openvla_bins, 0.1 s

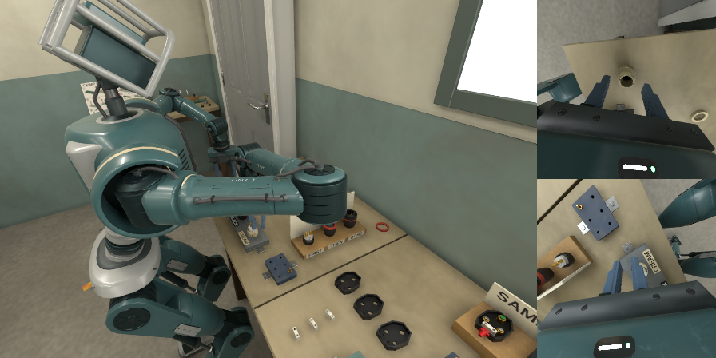R -30 132 754, 10 93 36, -99 12 -3, 18. L -175 -20 1078, 8 85 52, 99 -13 6, 56. Base. Camera 598, -8 -85 -53

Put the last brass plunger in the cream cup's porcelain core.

138 137 118 133 127 128 41 128 128 128 128 128 128 130 128 128 128
